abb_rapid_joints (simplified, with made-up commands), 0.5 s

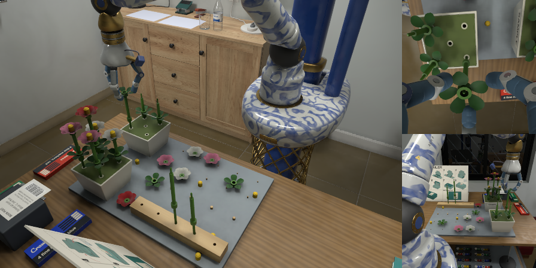R joints 9 42 -54 80 34 74 -32, 447 -350 1012, 0 -1 -100, 84 -54 0, 44, tips 0 -29 147, 26 15 147, -26 15 146. Torso joints 523. Base. Camera 968 263 1426, -67 -44 -60, -54 84 -1
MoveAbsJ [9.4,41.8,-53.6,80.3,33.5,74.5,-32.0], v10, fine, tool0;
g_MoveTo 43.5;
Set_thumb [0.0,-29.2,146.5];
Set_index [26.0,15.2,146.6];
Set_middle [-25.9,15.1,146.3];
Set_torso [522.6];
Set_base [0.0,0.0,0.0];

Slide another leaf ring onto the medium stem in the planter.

MoveAbsJ [9.5,42.0,-53.4,80.9,33.7,73.7,-32.3], v20, fine, tool0;
g_MoveTo 28.5;
Set_thumb [0.0,-27.1,145.9];
Set_index [22.9,13.3,145.9];
Set_middle [-22.2,13.2,145.3];
